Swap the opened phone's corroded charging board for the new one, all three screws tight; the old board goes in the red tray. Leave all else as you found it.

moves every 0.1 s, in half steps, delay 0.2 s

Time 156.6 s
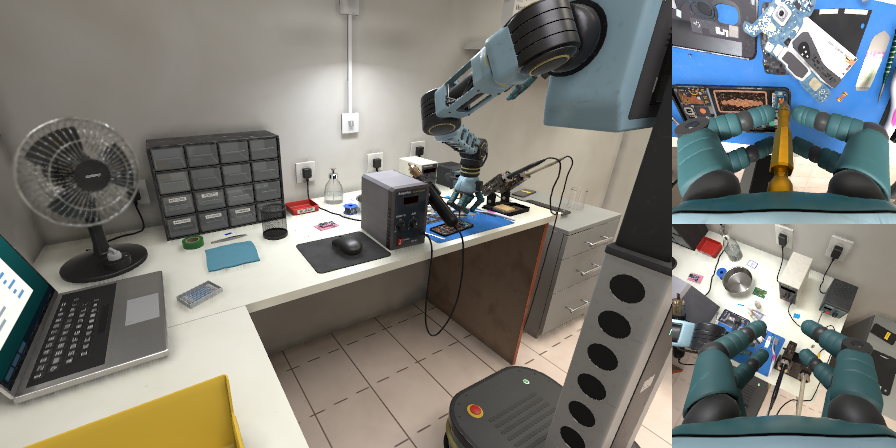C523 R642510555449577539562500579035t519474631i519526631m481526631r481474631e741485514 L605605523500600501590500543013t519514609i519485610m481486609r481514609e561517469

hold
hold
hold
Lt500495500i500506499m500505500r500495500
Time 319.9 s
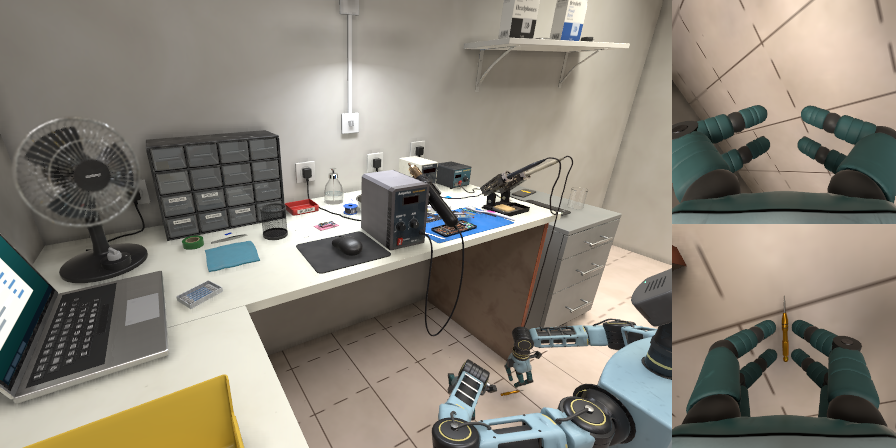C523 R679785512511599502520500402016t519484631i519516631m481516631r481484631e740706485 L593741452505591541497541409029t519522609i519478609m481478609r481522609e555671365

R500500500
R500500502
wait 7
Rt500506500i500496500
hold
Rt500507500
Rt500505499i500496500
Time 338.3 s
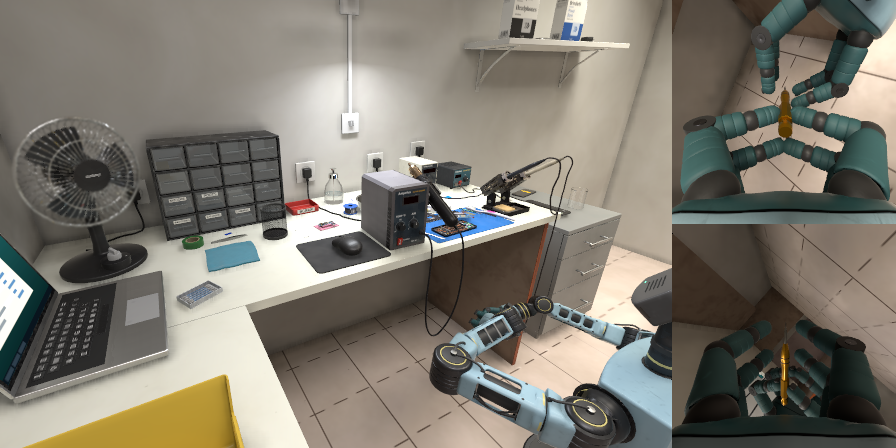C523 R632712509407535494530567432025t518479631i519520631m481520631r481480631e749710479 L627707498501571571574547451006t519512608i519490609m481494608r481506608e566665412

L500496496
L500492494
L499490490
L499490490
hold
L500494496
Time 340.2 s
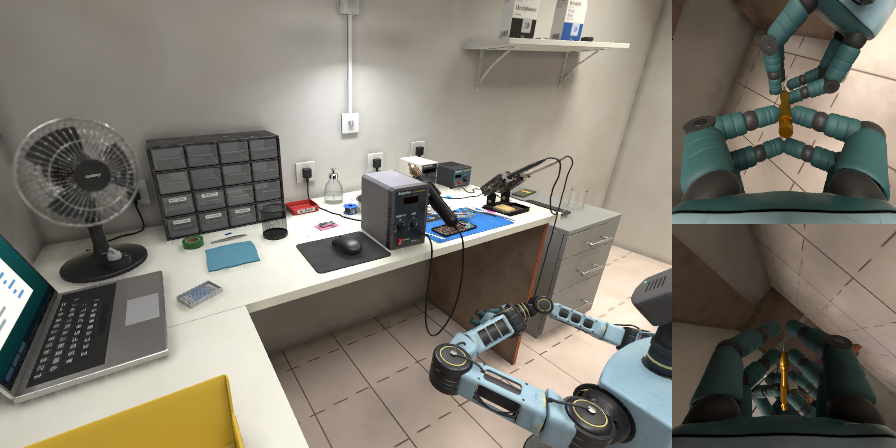C523 R632712509407535494530567432003t518490631i519509631m481511631r481488632e750710479 L626705497501571571574547451006t519512608i519490609m481494608r481506608e565664411

Rt500505497i500491495m500489495r500511495
Rt500502498i500495497m500493497r500507497
Lt500496499i500507495
hold
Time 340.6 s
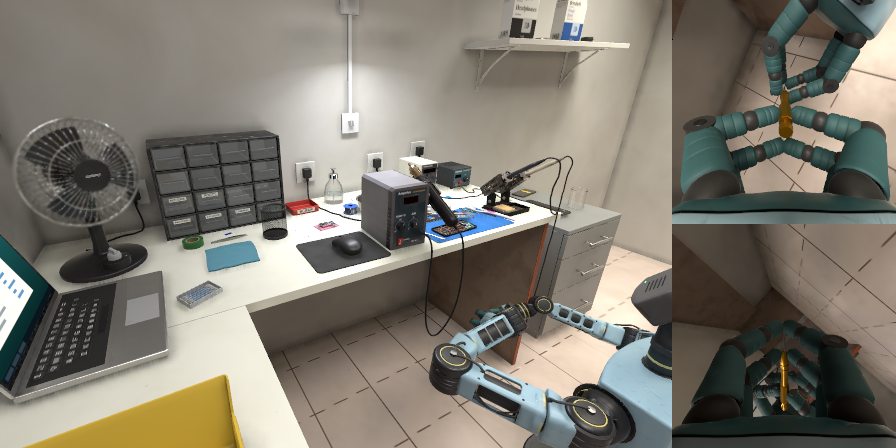C523 R632712509407535494530567432000t518493631i519505631m481510631r481490631e750710479 L626705497501571571574547451006t519512608i519490609m481494608r481506608e565664411

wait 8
R502498498i500497498
Rt500502499
hold
R500498498
hold
hold
hold
hold
hold
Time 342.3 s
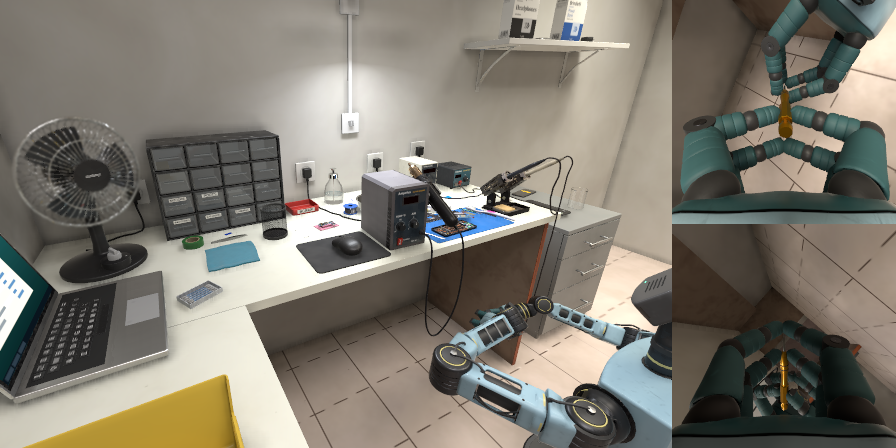C523 R632712509407535494530567432000t518492630i519506630m481510631r481490631e750710479 L626705496501571571574547451006t519512609i519490609m481494608r481506608e565664411

hold
hold
hold
hold
Rm500491496r500509496 Lt500496497
Ri500496499m500488495r500512495
Rm500487494r500513494
hold
Rm500487494
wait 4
Lt500498499i500504498m500502499r500498499
Lt500499500i500500501m500500501r500500501
Lt500502500i500498500m500498500r500502500
Lt500504500i500496500m500496500r500504500
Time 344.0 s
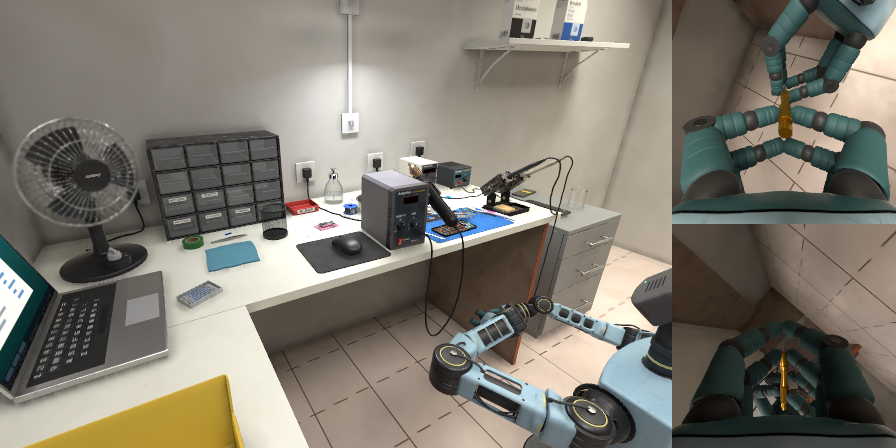C523 R632712509407535494530567432000t518492630i519505631m481509631r481490631e750710479 L626705496501571571574547451007t519512609i519490609m481494608r481506608e565664411

Lt500507500i500493499m500491500r500509500
Lt500507500m500491500r500509500
Lt500502500
Li500499500m500496500r500504500
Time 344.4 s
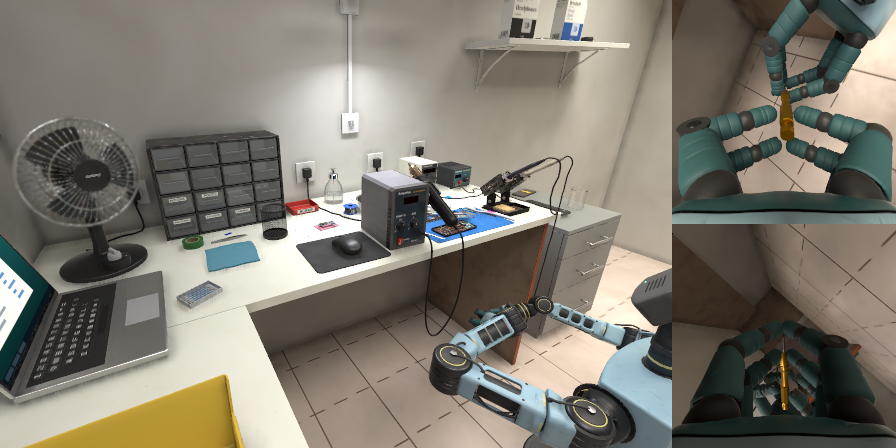C523 R632712509407535494530567432000t518492630i519505631m481509631r481491631e750710479 L626705497501571571574547451016t519517609i519485609m481488608r481512608e565664411

hold
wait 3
L502504504
L503510508
L503516514
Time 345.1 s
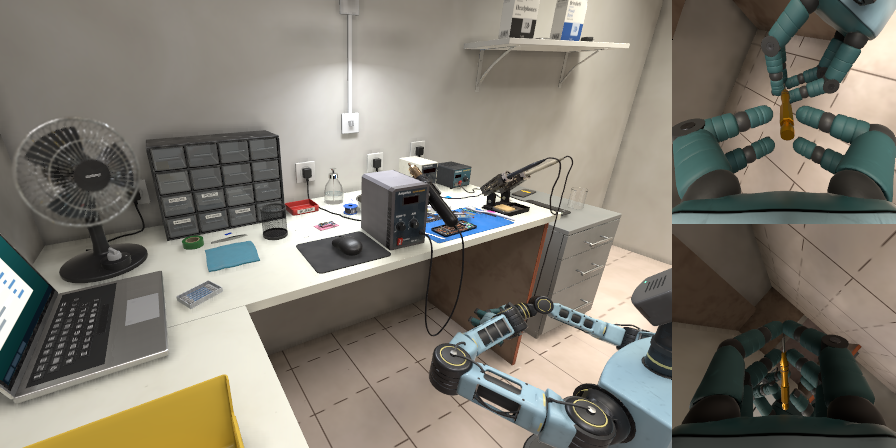C523 R632712509407535494530567432000t518492630i519505631m481509631r481491631e750710479 L626705497501571571574547451019t519518609i519483609m481483609r481517609e566664411

L503518516
L501518518
L499518518
L499516514
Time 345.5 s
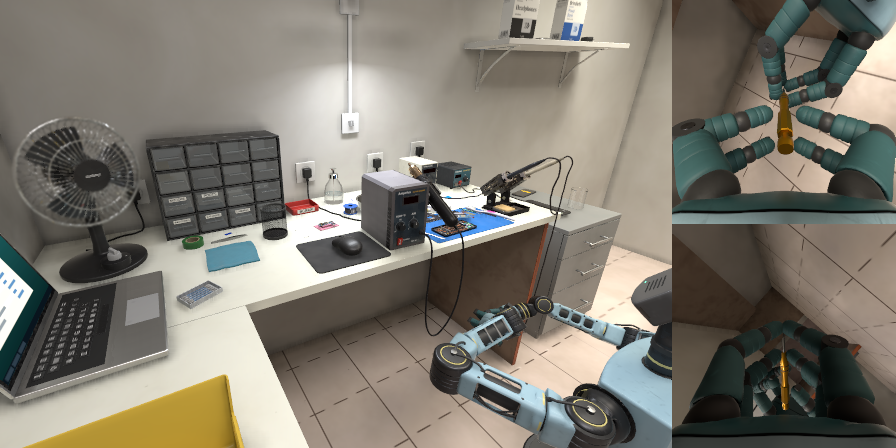C523 R632712509407535494530567432000t518492630i519505631m481509631r481491631e750710479 L627708499501571571574547451019t519518609i519483609m481483609r481517609e567665413

L501512512
L501510510
L501508508
hold
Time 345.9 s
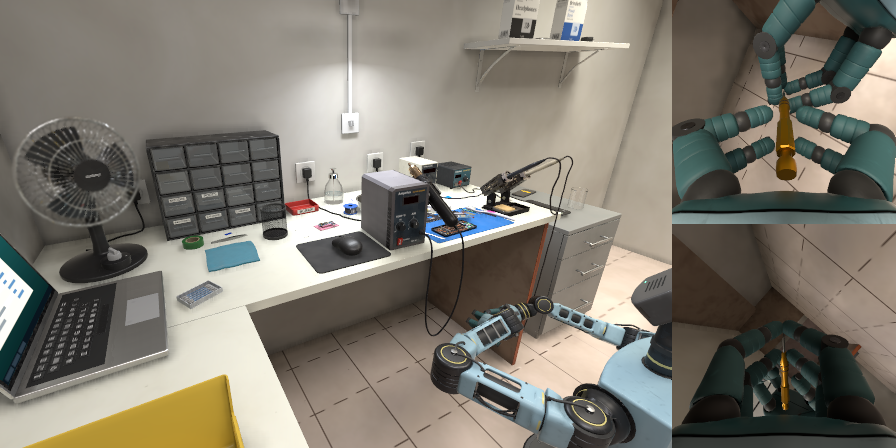C523 R632712509407535494530567432000t518492630i519505631m481509631r481491631e750710479 L627710501501571571574547451019t519518609i519483609m481483609r481517609e567666414

L500502502
hold
hold
L500500500
L500502502
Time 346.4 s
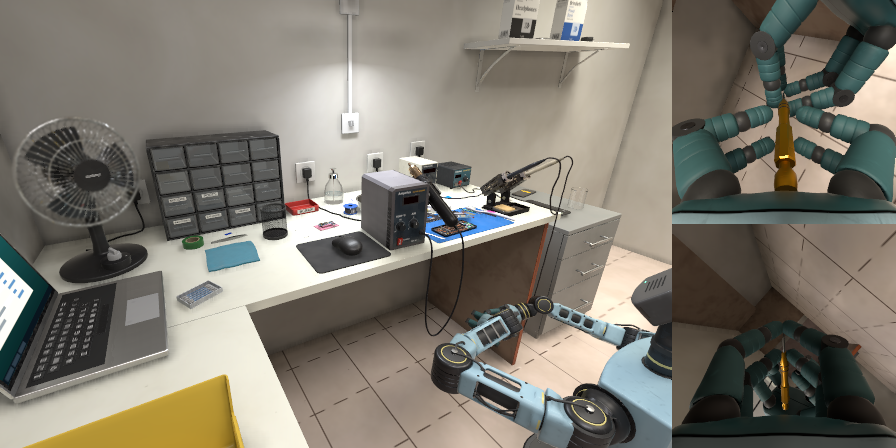C523 R632712509407535494530567432000t518492630i519505631m481509631r481491631e750710479 L627711502501571571574547451019t519518609i519483609m481483609r481517609e568667414

hold
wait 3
L500498498t500495500i500505500m500504500r500496500
hold
Lm500504500r500496500
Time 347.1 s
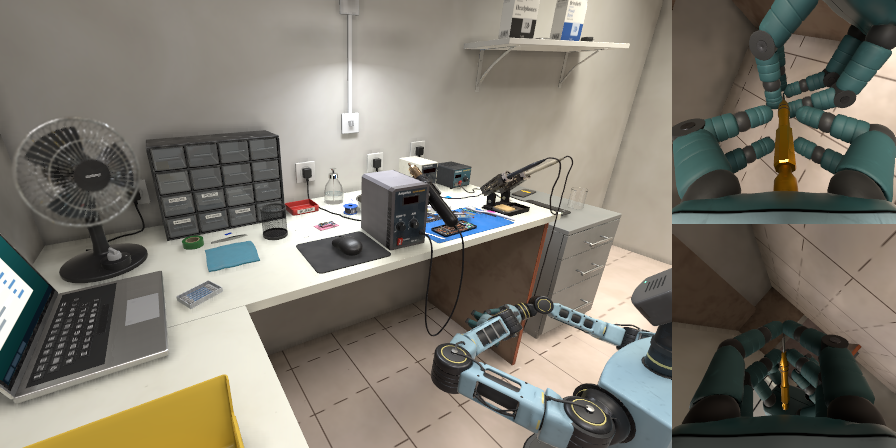C523 R632712509407535494530567432000t518492630i519505631m481509631r481491631e750710479 L627712503501571571574547451019t519518609i519483609m481483609r481517609e568667415

Lt500495500i500505500m500504500r500496500
Lt500495500i500505500m500504500r500496500
Li500505500m500504500r500496500
Lt500501500i500499500m500504501r500496501
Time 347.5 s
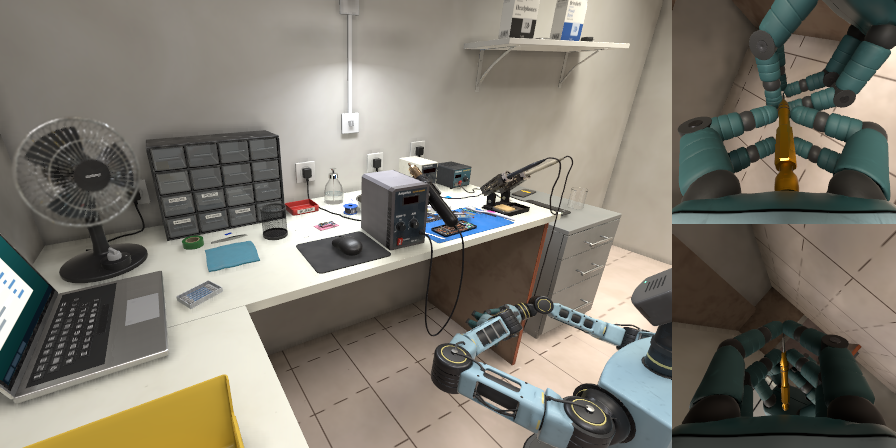C523 R632712509407535494530567432000t518492630i519505631m481509631r481491631e750710479 L627712502501571571574547451009t519513609i519488609m481487609r481513609e568667414

Lm500504500r500496500
Lm500505500r500495500
Lt500499499i500502498m500500499r500500499
Lt500496498i500505497m500502498r500498498
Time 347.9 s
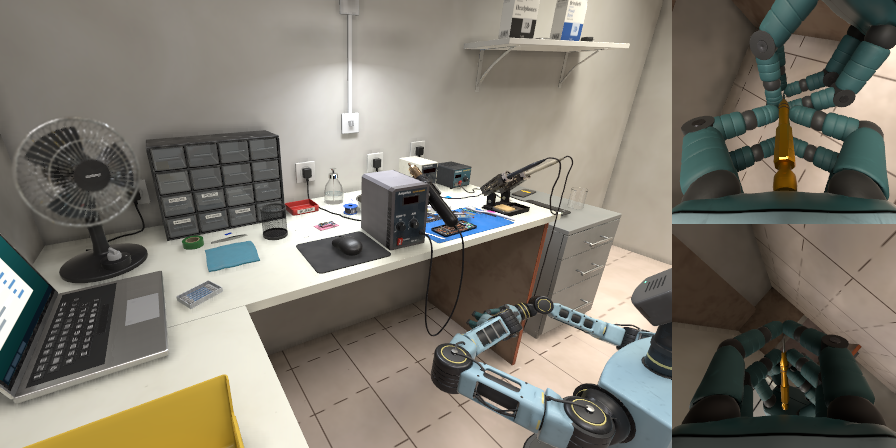C523 R632712509407535494530567432000t518492630i519505631m481509631r481491631e750710479 L627712502501571571574547451008t519512609i519488610m481492609r481508609e568667414

Lt500495497i500508495m500504496r500496496
Lt500495497m500506496r500494496
Li500508495
Li500507496
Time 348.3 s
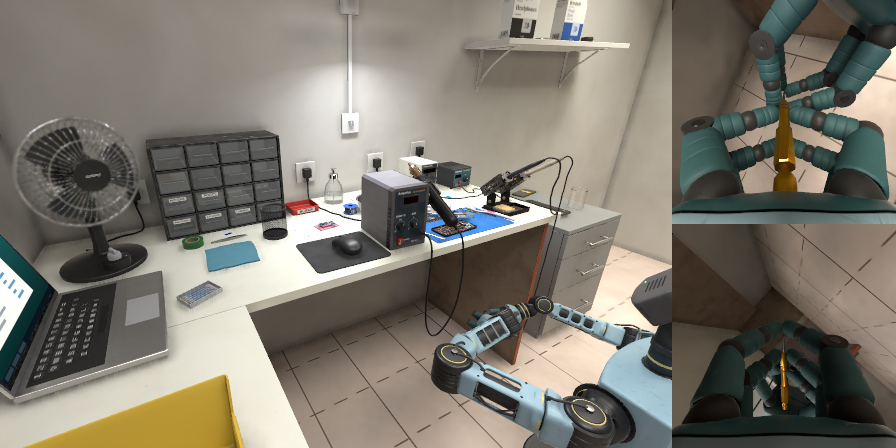C523 R632712509407535494530567432000t518492630i519505631m481509631r481491631e750710479 L627712503501571571574547451005t519511608i519489609m481494608r481506608e568667414

hold
hold
hold
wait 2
Rt500501499i500498499m500497499r500503499
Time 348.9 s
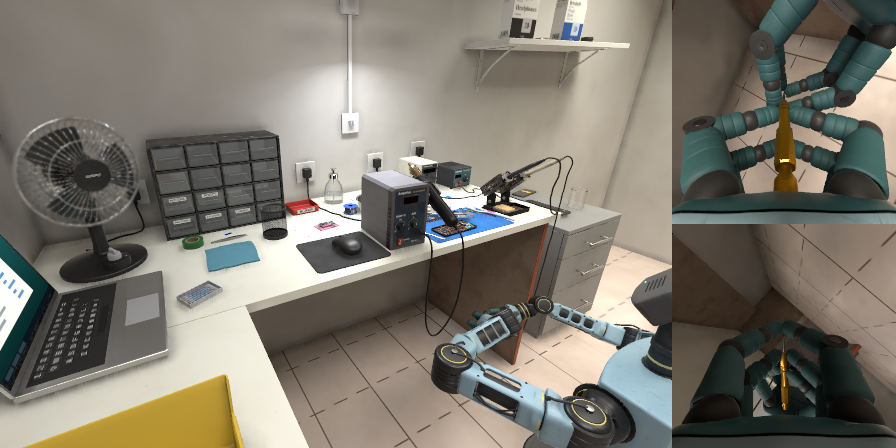C523 R632712509407535494530567432000t518492630i519505631m481509631r481491631e750710479 L627712503501571571574547451005t519511608i519490609m481494607r481506607e568667414

Rt500499500i500499500m500501500r500499500
Rt500498500i500502500m500502500r500498500
Rt500496500i500505500m500504500r500496500
Rt500490500i500514500m500510499r500490499
Rt500488501i500516501m500512500r500488500
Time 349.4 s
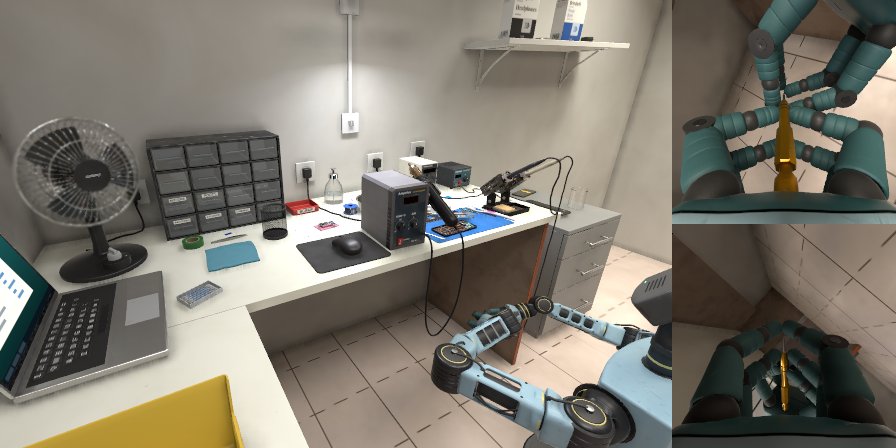C523 R632712509407535494530567432001t518490630i519507631m481512631r481488631e750710479 L627712502501571571574547451005t519511608i519490609m481494607r481506607e568667414

Rt500490501i500513500m500509500
hold
Rt500497500r500498500
hold
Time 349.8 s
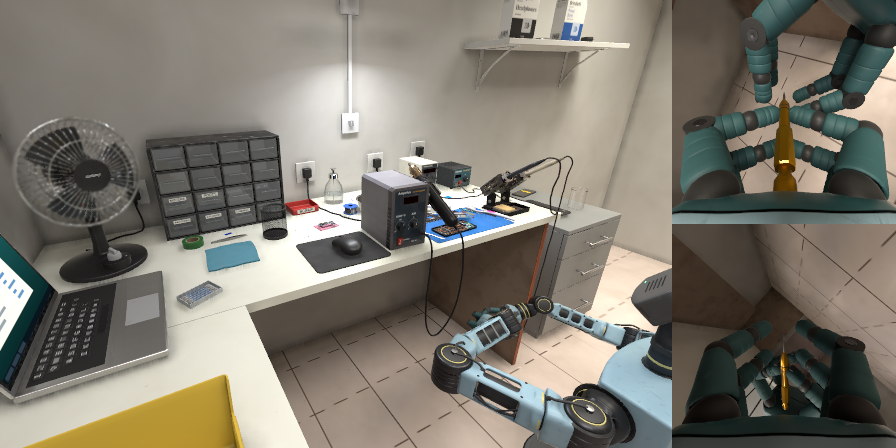C523 R632712509407535494530567432026t518479631i519521631m481522631r481478631e750710479 L627712502501571571574547451005t519511608i519490609m481494607r481506607e568667414

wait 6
L499486486
L500472472
L499460460
L499458454
